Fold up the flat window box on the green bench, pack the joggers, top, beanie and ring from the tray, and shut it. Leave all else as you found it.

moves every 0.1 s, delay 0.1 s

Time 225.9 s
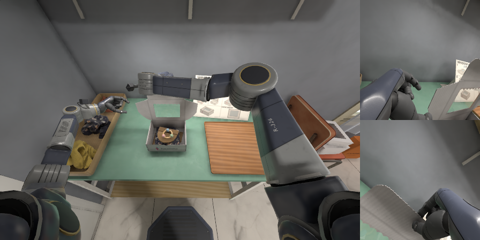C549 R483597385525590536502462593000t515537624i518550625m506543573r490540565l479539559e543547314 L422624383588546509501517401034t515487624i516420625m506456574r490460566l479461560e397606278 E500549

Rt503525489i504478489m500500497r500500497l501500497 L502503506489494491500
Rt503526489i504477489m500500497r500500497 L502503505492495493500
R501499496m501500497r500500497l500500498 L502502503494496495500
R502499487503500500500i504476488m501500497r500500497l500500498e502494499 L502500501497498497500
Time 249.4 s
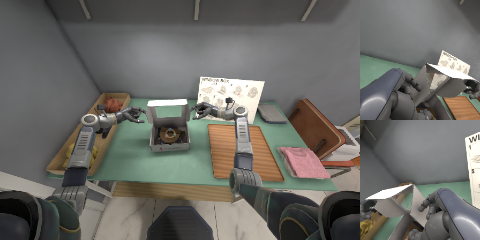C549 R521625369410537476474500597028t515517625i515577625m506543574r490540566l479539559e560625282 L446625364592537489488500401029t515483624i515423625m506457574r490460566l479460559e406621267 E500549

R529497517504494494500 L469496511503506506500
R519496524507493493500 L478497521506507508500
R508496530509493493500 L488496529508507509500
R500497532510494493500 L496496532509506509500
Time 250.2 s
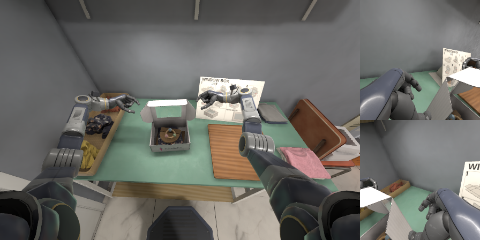C549 R529624388422555472458487590029t515517625i515577625m506543574r490540566l479539559e566600304 L435624381582556484472513405029t515483624i515423625m506457574r490460566l479460559e404601290 E500549

R500499498
hold
hold
hold
hold
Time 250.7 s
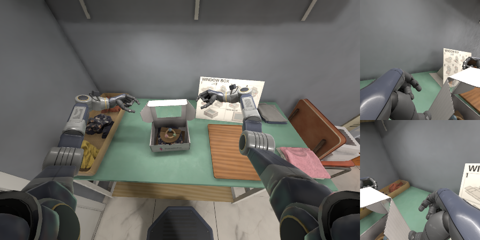C549 R529624388422556472459487590029t515517625i515577625m506543574r490540566l479539559e566600304 L435624381582556484472514405029t515483624i515423625m506457574r490460566l479460559e404601290 E500549

R500499497
hold
hold
R500499498
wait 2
R489499494501500500500 L512499497e500502498
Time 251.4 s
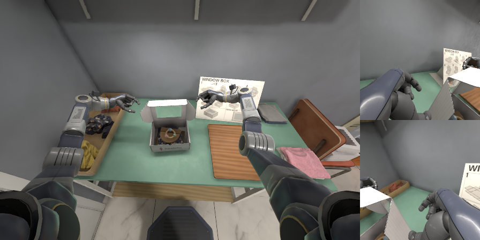C549 R529624388422556472459487590029t515517625i515577625m506543574r490540566l479539559e566600304 L435624381582556484472514405029t515483624i515423625m506457574r490460566l479460559e404602290 E500549

R478499490502501500500 L525499496502501500500
R470499487502501500500 L532499494503501500500
R468499487502501500500 L534499494503501500500
R470500489502500500500 L531499495
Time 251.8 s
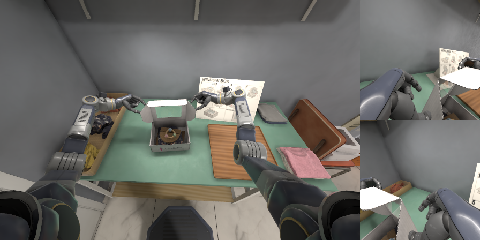C549 R517624384422557475460484590029t515517625i515577625m506543574r490540566l479539559e560610298 L447624380581556485471517406029t515483624i515423625m506457574r490460566l479460559e406607287 E500549

R475500491502500501500 L527499495502500500500
R482500489503500501500e496512489 L520500491503500501500
R489501485506500501500 L514501487506500501500t501500501
R496501483508500501500t501500499 L507501484508500500500
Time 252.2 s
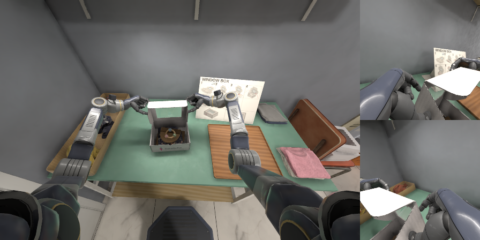C549 R509624380421558478460479589029t514516625i515577625m506543574r490540566l479539559e558617292 L456624376581558488471521407029t514484624i515423625m506457574r490460566l479460559e408613282 E500549

R500502483510500501500 L504502484510500500500e502514482
R501503484511500501500 L502503484511500501500
R501504485511500501500 L502504485511500501500
R501505486511500501500 L501505486511500500500
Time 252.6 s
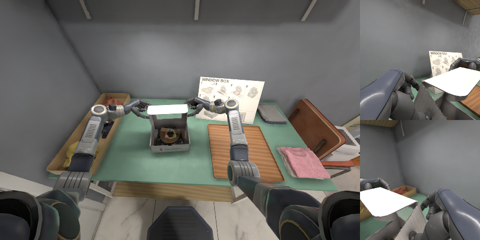C549 R509626374421560487460465585029t515516624i515577625m506543574r490540566l479539559e557624284 L457626371580560497470535411029t515484625i515423625m506457574r490460566l479460559e409620274 E500549

R502506486511500501500 L501505486511500500500
R501506486511500501500t501500501 L502505486511500501500
R501506486511500501500 L502506486511500501500
R501507487510500501500 L502507487511500501500
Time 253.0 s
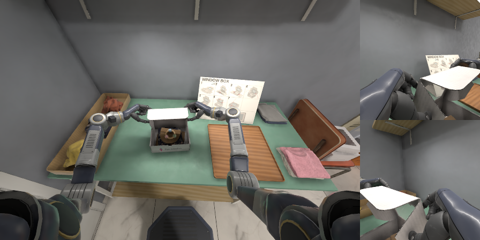C549 R509629369420560498461451578029t515516624i515578625m506543574r490540566l479539559e555629276 L457629366580560507470549418029t515484625i515423625m506457574r490460566l479460559e413626266 E500549

R501507487510500501500 L502507487511500500500t500500499
R501507488511500501500 L501507488511501500500
R501508488511500501500 L501508488510501501500
R501508488511500501500 L502509488510500501500
